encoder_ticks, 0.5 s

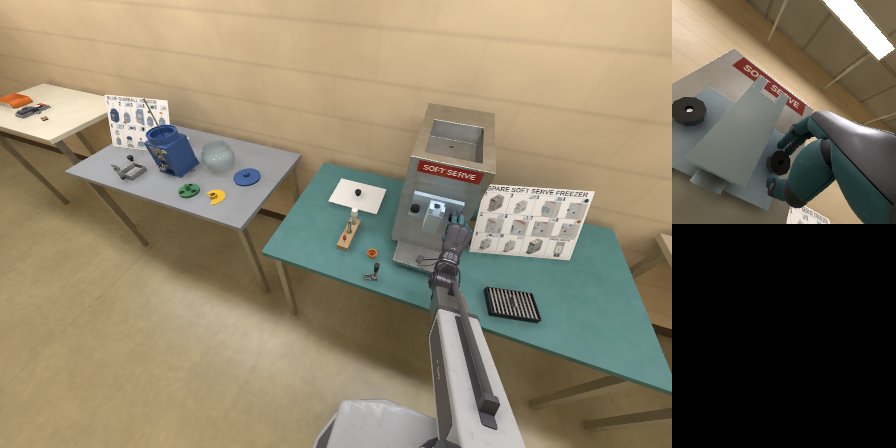R joints -4 60 91 7 55 0, 763 42 271, 98 2 -20, 20 -10 97, 39, tips 15 20 122, 23 75 123, 7 74 123, -9 31 79, -18 32 70. Torso joints 704. Base. Head 21 48. Camera 27 200 961, 62 24 -75, 36 -93 0
2004,2735,91,2132,2675,2045,39,15,20,122,23,75,123,7,74,123,-9,31,79,-18,32,70,704,0,0,2048,2289,2599

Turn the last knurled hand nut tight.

2057,2739,97,1880,2697,1902,39,15,21,122,23,75,123,7,74,123,-9,31,77,-18,32,70,704,0,0,2048,2289,2599
